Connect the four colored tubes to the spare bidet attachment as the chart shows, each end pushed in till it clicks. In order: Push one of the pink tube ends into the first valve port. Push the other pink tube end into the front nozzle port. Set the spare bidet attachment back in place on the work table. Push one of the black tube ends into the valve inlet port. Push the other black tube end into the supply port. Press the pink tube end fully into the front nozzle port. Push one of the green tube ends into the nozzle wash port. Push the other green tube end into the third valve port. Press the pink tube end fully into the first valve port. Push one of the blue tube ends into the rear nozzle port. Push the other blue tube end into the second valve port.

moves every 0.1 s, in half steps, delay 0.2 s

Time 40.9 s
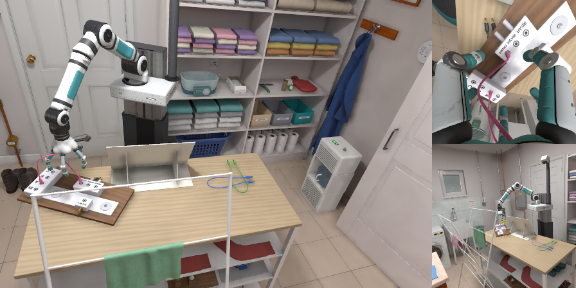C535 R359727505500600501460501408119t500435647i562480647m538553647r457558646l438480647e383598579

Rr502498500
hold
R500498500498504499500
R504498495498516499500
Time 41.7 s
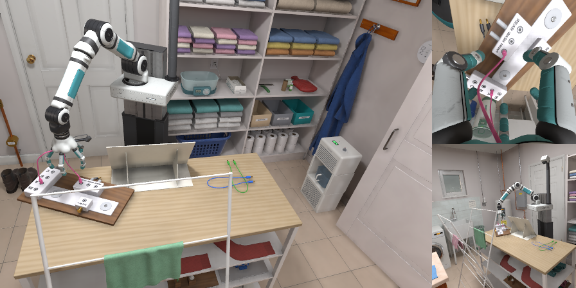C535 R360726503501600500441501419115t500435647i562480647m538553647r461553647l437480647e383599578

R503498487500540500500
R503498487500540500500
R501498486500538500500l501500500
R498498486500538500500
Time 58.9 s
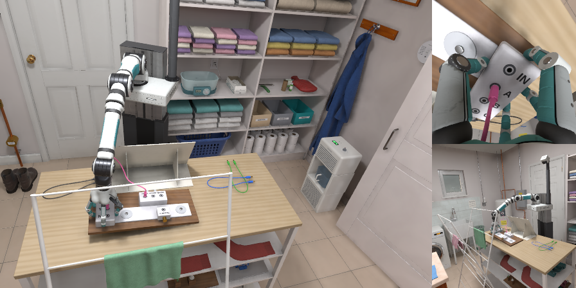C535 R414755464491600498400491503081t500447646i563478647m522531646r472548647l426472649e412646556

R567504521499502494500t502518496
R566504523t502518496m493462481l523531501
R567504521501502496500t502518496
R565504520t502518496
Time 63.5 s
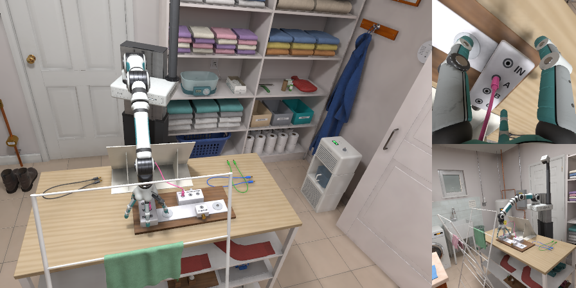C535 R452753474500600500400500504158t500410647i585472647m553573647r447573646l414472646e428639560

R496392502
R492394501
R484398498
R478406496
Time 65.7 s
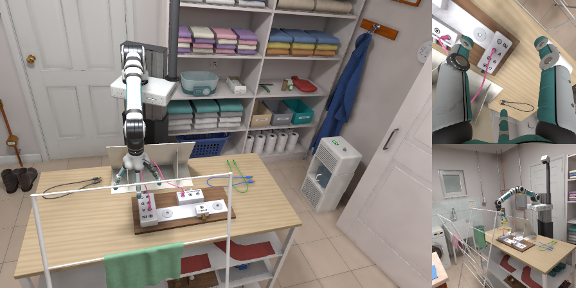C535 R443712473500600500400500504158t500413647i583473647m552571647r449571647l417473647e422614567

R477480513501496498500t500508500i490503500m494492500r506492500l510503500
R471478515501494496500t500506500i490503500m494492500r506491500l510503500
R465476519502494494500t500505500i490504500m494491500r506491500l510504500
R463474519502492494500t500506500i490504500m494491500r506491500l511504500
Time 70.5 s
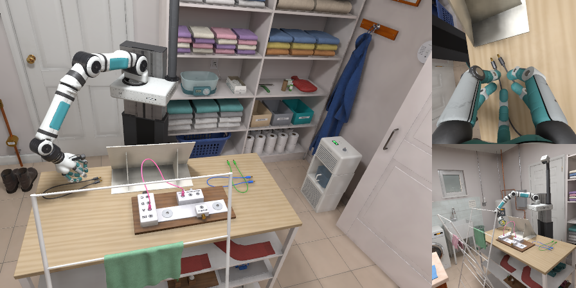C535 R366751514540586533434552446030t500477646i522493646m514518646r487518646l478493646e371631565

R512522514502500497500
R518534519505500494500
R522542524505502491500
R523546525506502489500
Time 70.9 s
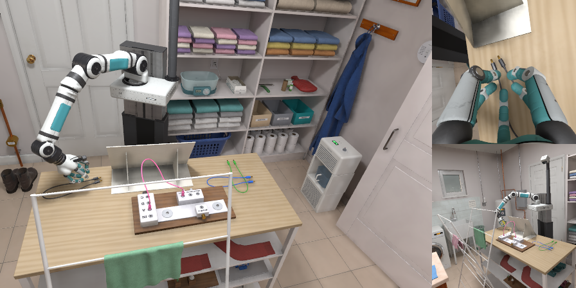C535 R369757517543583535436555447030t500477646i522493646m514518646r487518646l478493646e371634565

R525544527509502489500
R524538521507500490500
R518528516504500495500
R515522514
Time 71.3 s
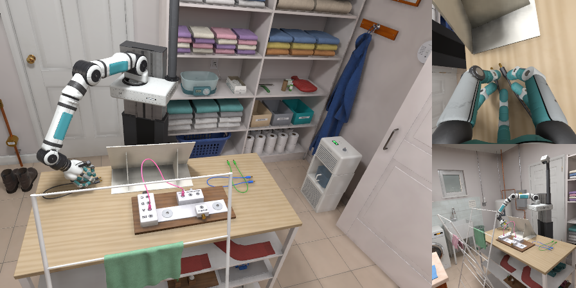C535 R374765522549578539439562451030t500477646i522493646m514518646r487518646l478493646e371642563

R513518513
R508512509
R504506505t500502500i499500500m499499500r501499500l501500500
R500504503t500505500i496501500m497496500r503497500l504501500
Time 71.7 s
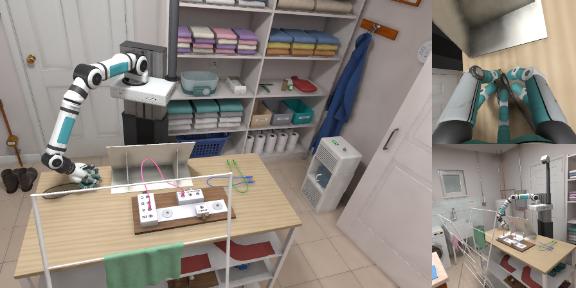C535 R376769524549578539439563451029t500477646i522493646m513518646r487518646l478493646e371644563

R499504502501500498500t500508500i493503500m495494500r505494500l507502500
R497502500t500505500i491503500m497497500r503497500l509503500
R497502500t500505500i496502500m497497500r503497500l505502500
Ri497501500m499500500r501500500
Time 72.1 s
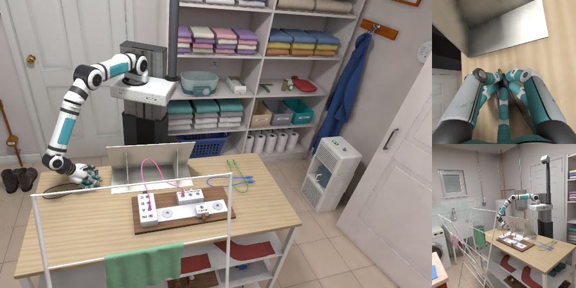C535 R376770523549578539440563451016t500484647i515495647m510513646r490513646l485495647e371646563

R499500502t500504498i496501497m496496498r504496498l504501497
Rt500505497i492502496m494494496r506494496l507502496
Rm494494496
R499496502
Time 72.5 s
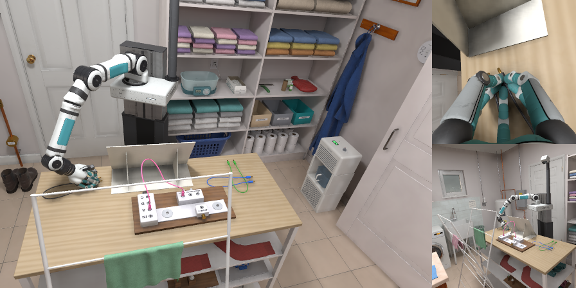C535 R376770523549577540440563451010t500488645i511496645m509510646r491510646l489496645e371646563

R499494502t500503499
R500488503
R500480503499500502500
R500472503498500503500
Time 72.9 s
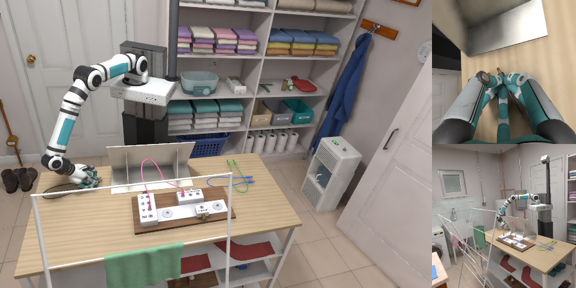C535 R376769523549577539440563451009t500489645i510497645m509510646r491510645l489496645e371645563

R500466503496500505500
R504460505494500508500
R506454505491500508500
R506456505490500510500
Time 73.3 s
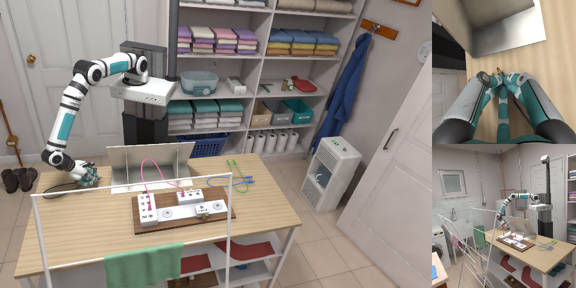C535 R376763524546580537437559450009t500489645i510497645m509510646r491510645l489497645e372636564

R505462506491500511500
R504476505494500508500
hold
hold
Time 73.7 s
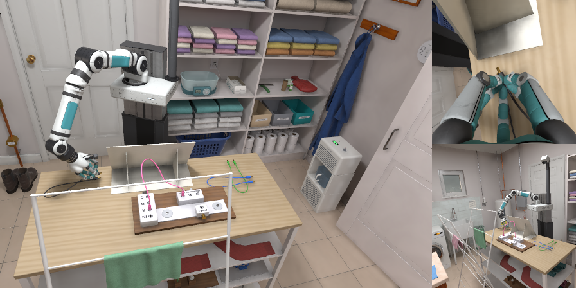C535 R377755524540586531433551446009t500489645i510497645m509510646r491510645l489497645e375624566

hold
hold
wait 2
R502500501
hold
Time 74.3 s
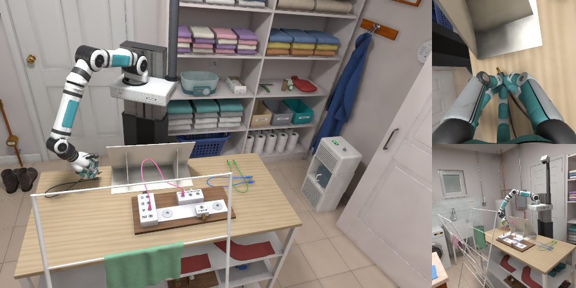C535 R377756524541586532433551446009t500489645i510497645m509510646r491510645l489497645e375624566

hold
hold
R498484486498500503500
R497470465494500508500
R500460447489502511500
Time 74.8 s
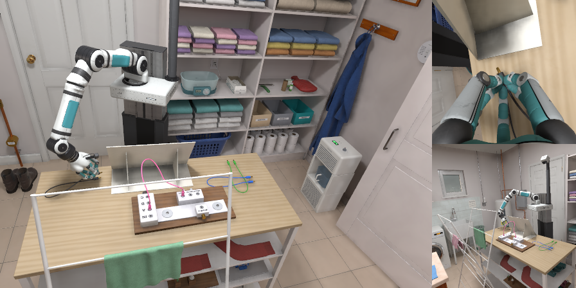C535 R377756524540586532433551446009t500489645i510497645m509510646r491510645l489497645e375624566

R507456435485502513500
R519456423479502517500
R532460416474504520500
R541464413471504521500
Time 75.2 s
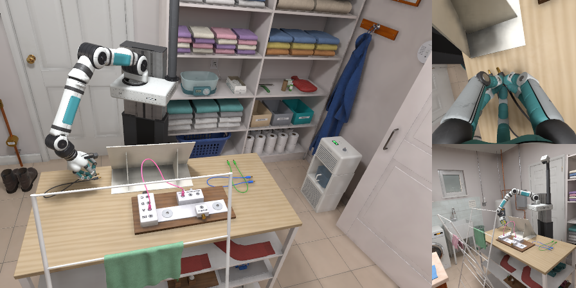C535 R378747509531593521428538442009t500489645i510497645m509510646r491510645l489497645e381618567

R543466414471504521500
R545468416470506522500
R545468416469506521500
R548470421469504521500
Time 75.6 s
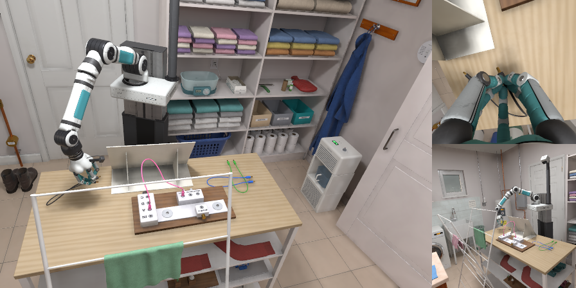C535 R386741492518598504422517439009t500489645i510497645m509510646r491510645l489497645e391613567

R552472426470504522500
R559476439472506524500
R567482453473508525500
R570486465476508525500
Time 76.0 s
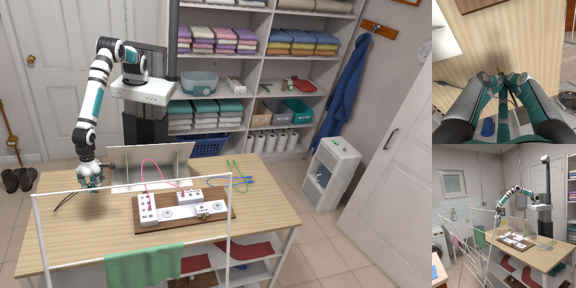C535 R396735474502598482419491442009t500489645i510497645m509510646r491510645l489497645e401611567

R569490472477508523500
R565492477479508521500
R566492480479508521500
R573492480480508523500
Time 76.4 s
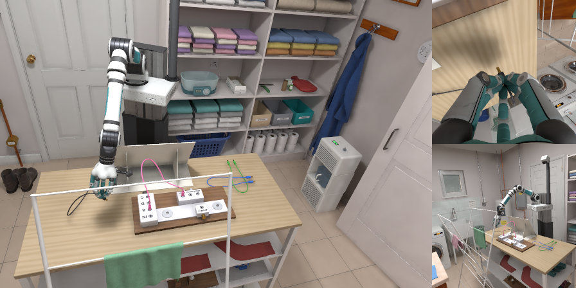C535 R412732465482592464420465451009t500489645i510497645m509510646r491510645l489497645e414611567

R580492481478508526500
R589492485480508530500
R596494493483508532500
R602496505492508534500
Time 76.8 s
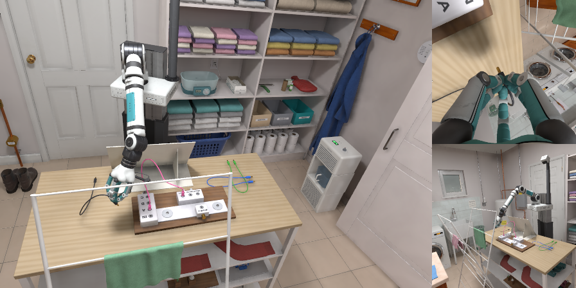C535 R427731461466582454425447460009t500489645i510497645m509510646r491510645l489497645e428617567

R601500517499508534500
R598510527503506535500
R590524531506504532500
R566544528505504524500
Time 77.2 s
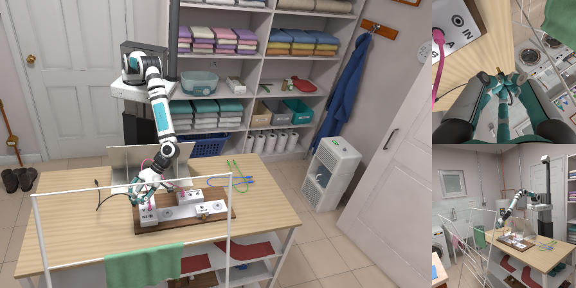C535 R448731462445569454439428467009t500489645i510497645m509510646r491510645l489497645e446634568

R539562525503502515500
R515564517501502508500
R504554511
R500532507
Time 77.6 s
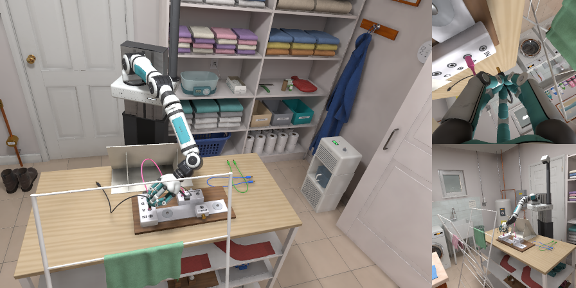C535 R461743468433561458450421466009t500489645i510497645m509510646r491510645l489497645e453657570

hold
hold
R496496505500498500500
hold
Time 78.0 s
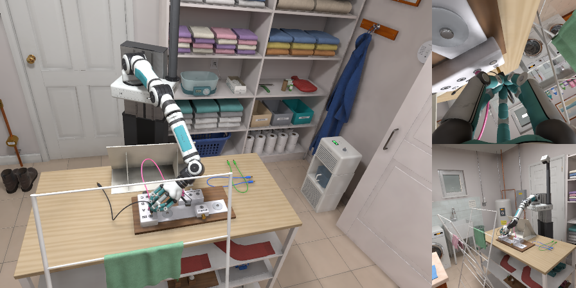C535 R461747468433560458450420466009t500489645i510497645m509510646r491510645l489497645e453661570

hold
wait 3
R496496502
hold
hold
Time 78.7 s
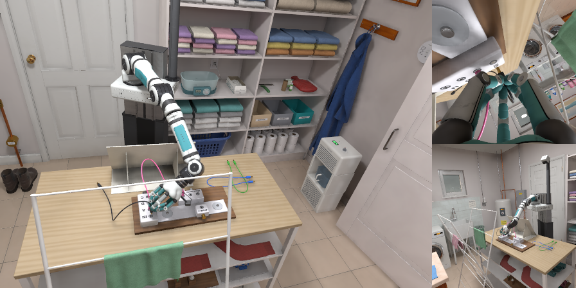C535 R461747468433560457450420465009t500489645i510497645m509510646r491510645l489497645e453660570

hold
R496506505499500504500
R495514506500500510500
R495516506
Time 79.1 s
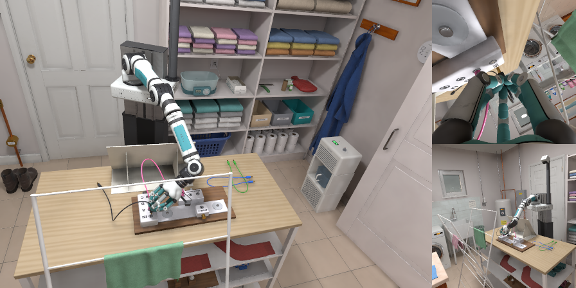C535 R461748468432560457451420466009t500489645i510497645m509510646r491510645l489497645e453662570

R496510505
R495506504
R496508505
R496510505
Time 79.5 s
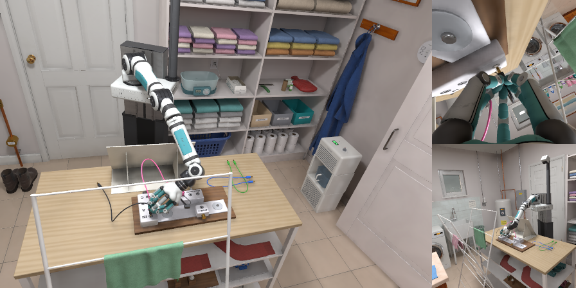C535 R460751468430557457454418465009t500489645i510497645m509510646r491510645l489497645e453668571

R498508503501500498500
R498506503507500490500
R496502505512502481500
R496498505515502477500
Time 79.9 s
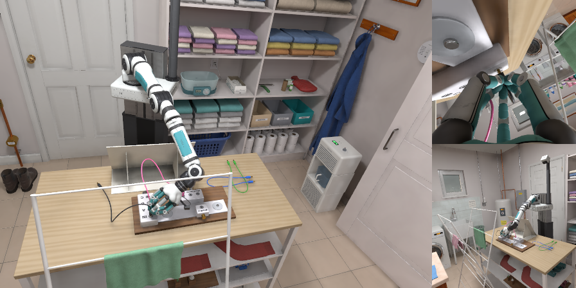C535 R460753468432560458452420464009t500489645i510497645m509510646r491510646l489497645e452670571

R498496503515502477500l504501498
R498498503514502475500
R496500502514502475500
R496508505511500483500
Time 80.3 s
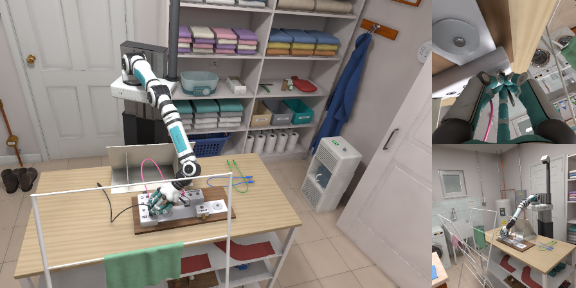C535 R461753469444576467438435456009t500489645i510497645m509510646r491510646l490497645e450660568

R497516508
R495522509
R497526508l504501498
hold
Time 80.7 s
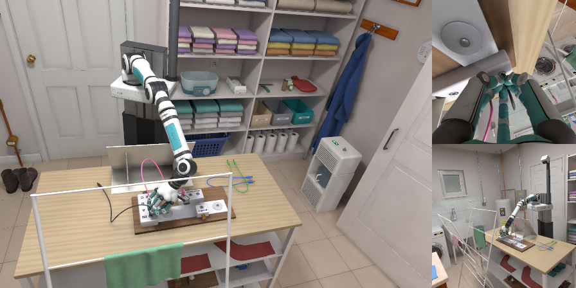C535 R461754469448579469435439455011t500489645i510497645m509512646r490511646l490497644e448657567

R495516506r506494496
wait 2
R495510504t500500499i498500499m496494497r505495497l502500499
R493504502t500494501i504498501m500499499r501500499l496498501
R496504502t500488502i511495502m504506500r497506500l489495502
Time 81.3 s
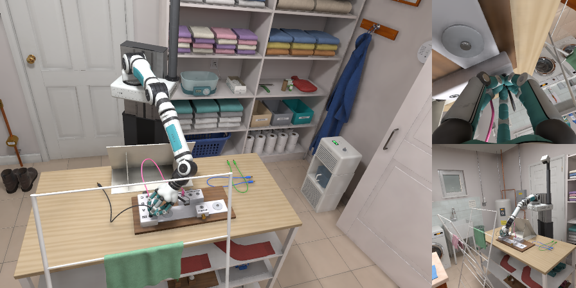C535 R461755469447579469435439455012t500490645i510498645m509513646r490512646l490498644e449659567

R498504503t500487502i513495502m506508501r495509501l487495502
R499500504m506509501r495509501
R501496506500500500500t500493501r497507501
R502498507m501502500r499502500
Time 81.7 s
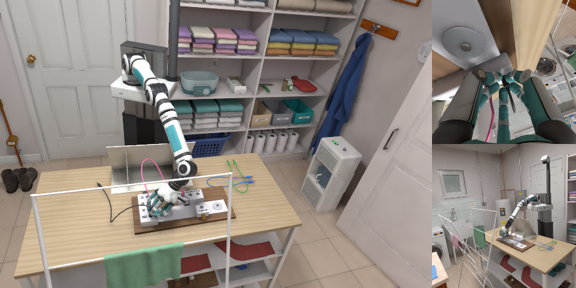C535 R461755469448580470435440454027t500480645i520493646m513518646r486517646l480493646e448659567

R502498507t500494502
Rt500493502m500499500
R501498506m500499500
R502498507t500493503
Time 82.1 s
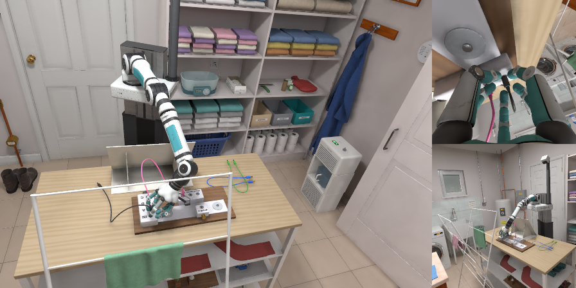C535 R462755469448580470435440454034t500478645i524492647m515521647r485521647l476492647e449659567

R502496507t500493503
R505486509t500493503
R511474511t500493502i502499500m501502500r499501500l498499500
R511454511502500497500t500497499i506498500m503505500r497504500l494498500
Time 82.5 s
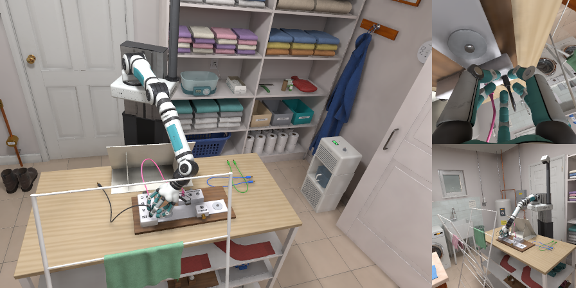C535 R463754470448580470435440454038t500471648i524492647m515520647r485521647l476492647e449658568

R505440514509500492500t500499499
R493418512513500487500m502503500
R480402513514500485500
R467386513515502484500
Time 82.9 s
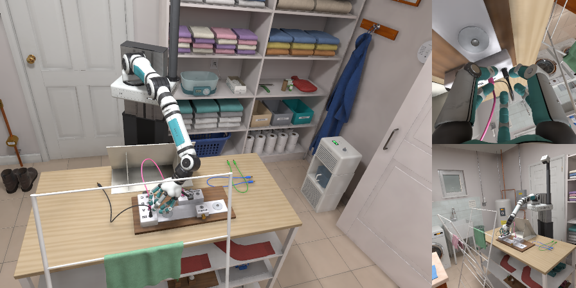C535 R464743472452584474432446451046t500468647i529490647m518525647r482525647l471490647e449643568

R455380516515504481500
R443380519513506477500
R435384523513508477500
R424392527511508476500
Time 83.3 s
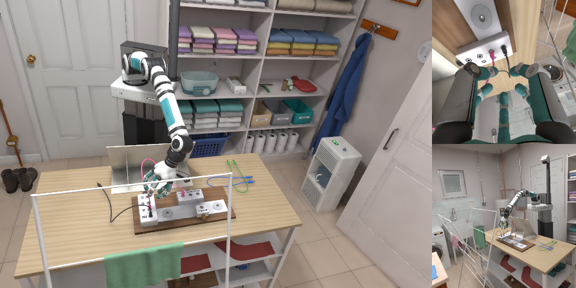C535 R456719475464592483424460448046t500468647i530490647m518525647r482525647l470490647e439618571

R416400531509508475500
R405412535509510475500
R397424539511512473500
R389444546509514472500
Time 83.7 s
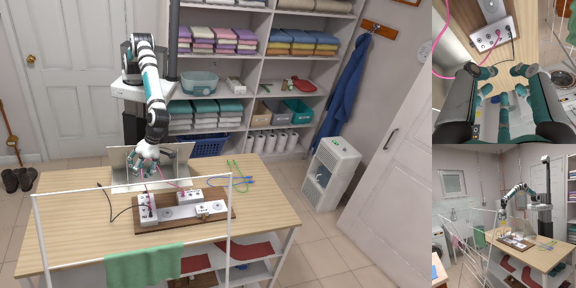C535 R442700481478597490417476450046t500468647i530490647m518525647r482525647l470490647e424598578

R383460551508516470500
R380482554509518472500
R382502555509520472500
R385524558509522472500
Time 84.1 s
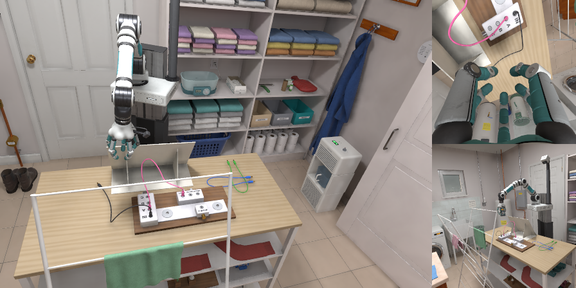C535 R419690490498600497409497458046t500468647i530490647m518525647r482525647l470490647e409586587

R389540559509524472500
R398558558509524472500
R405570555508524473500
R413580554508524473500
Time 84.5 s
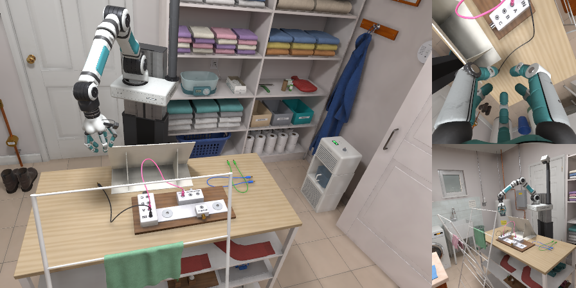C535 R394698504522598502405522476046t500468647i530490647m518525647r482525647l470490647e395585589

R419588553508524473500
R427596550507524475500
R433602547505524476500
R442608546503524477500
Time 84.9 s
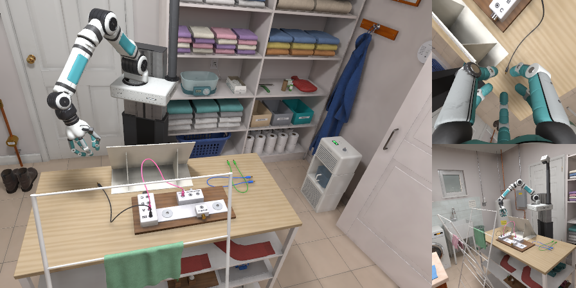C535 R377717514541591501409541495046t500468647i530490647m518525647r482525647l470490647e380593585

R450610542501524478500
R460602535500522480500
R472590529498520483500
R484572521495516486500
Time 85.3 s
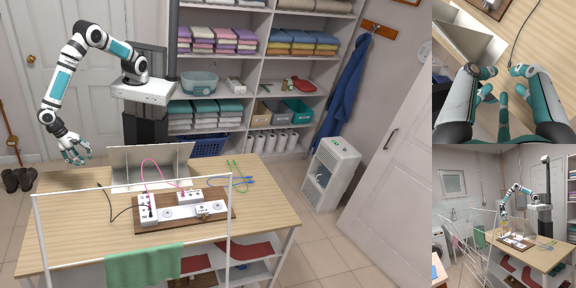C535 R367737522554584496417554509046t500468647i530490647m518525647r482525647l470490647e365608580

R495554514493512490500
R501528506
R500508503
hold
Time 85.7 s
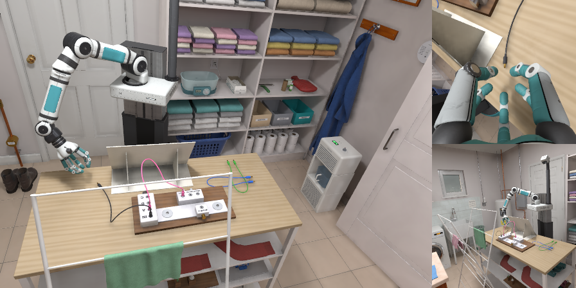C535 R364752525562578487424563516046t500468647i530490647m518525647r482525647l470490647e358617579

hold
hold
R502498501
R504500501
hold
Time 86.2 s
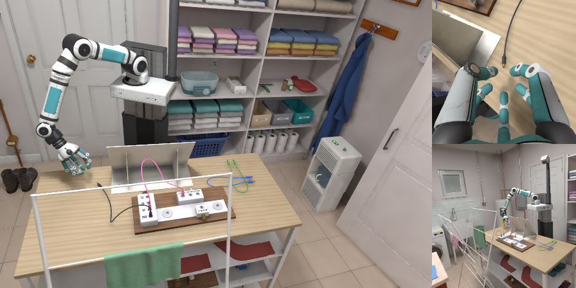C535 R364752525561578487424563516046t500468647i530490647m518525647r482525647l470490647e358617578

hold
hold
R516504499500506500500
R535512497500510500500
